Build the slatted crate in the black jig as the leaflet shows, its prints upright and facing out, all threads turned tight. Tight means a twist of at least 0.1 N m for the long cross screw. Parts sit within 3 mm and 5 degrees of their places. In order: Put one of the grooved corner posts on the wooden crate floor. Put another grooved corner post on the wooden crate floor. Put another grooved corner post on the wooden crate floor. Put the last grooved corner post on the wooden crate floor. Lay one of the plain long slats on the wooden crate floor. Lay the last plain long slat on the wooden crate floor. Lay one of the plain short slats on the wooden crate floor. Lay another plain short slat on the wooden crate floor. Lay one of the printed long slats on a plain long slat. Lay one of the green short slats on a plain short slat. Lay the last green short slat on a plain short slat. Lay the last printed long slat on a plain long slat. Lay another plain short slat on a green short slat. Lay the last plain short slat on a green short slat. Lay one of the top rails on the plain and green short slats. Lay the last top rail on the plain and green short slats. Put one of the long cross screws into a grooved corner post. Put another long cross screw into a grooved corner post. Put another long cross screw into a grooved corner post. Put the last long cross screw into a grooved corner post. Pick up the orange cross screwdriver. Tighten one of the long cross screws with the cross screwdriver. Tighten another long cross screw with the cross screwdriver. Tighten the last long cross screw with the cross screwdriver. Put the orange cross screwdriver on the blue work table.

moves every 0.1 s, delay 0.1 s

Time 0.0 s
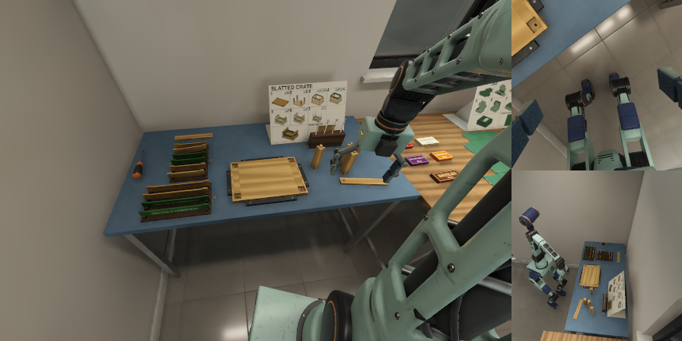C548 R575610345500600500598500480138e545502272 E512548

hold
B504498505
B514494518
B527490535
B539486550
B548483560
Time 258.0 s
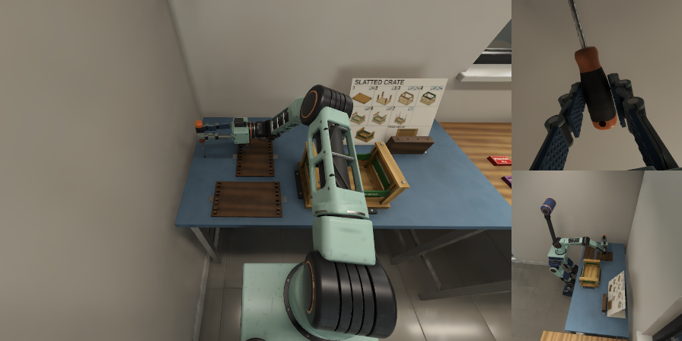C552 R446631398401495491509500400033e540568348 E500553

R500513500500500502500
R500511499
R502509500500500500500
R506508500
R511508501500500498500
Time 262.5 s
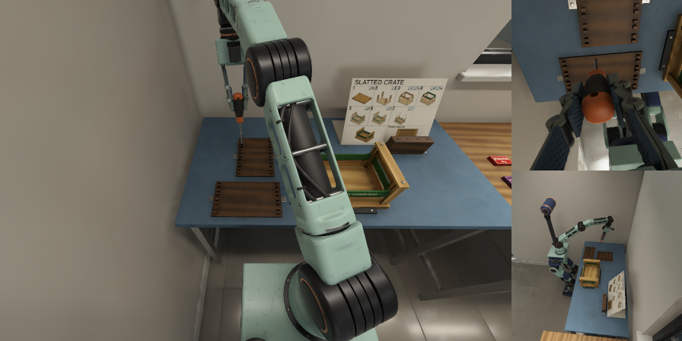C552 R486594395507596473597500526031e508539332 E500553

R527491496504463502500
R528492496503463502500
R528493497503463503500e513471474
R527494497502464503500
R528495496502463503500
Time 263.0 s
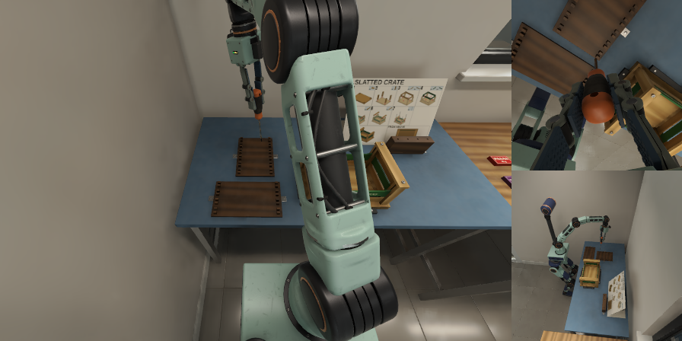C552 R500590393516598488558500582031e514522319 E500553

R528495497502463504500
R528496497501463504500
R528497497500464504500
R528497496500463504500
R528497496499464504500
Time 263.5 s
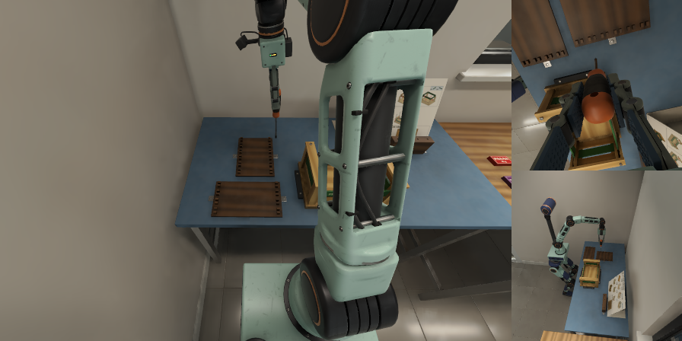C552 R516589392512599501492500600031e525511307 E500553

R528498496499464503500
R526499497498466503500
R527499496498467503500
R531500496498466503500
R535500495498466503500
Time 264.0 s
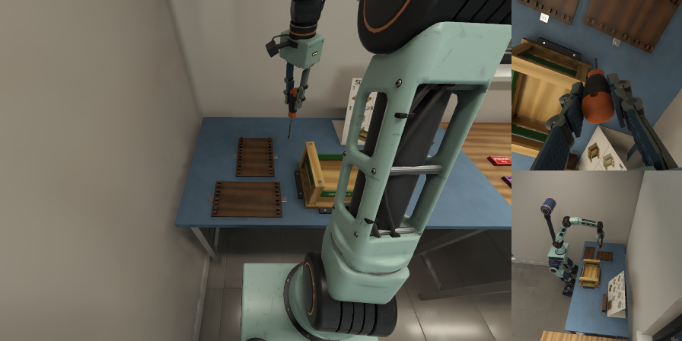C552 R531588390504600504433500574031e535507301 E500553

R534500495497471502500
R530500496497477501500
R529500497499484500500
R530500496499489500500
R521502496500494500500
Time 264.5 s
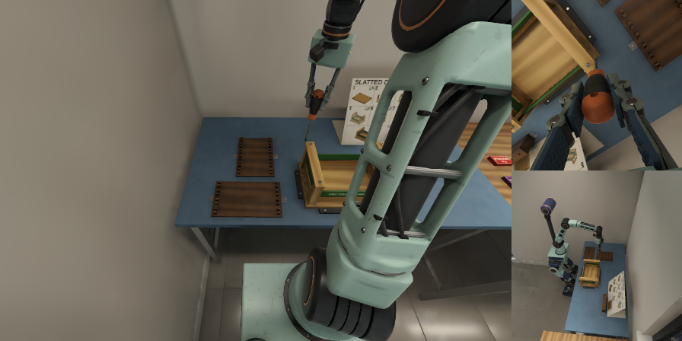C552 R548588387500600501408500539031e542508300 E500553

R510505498
hold
hold
hold
R501502504
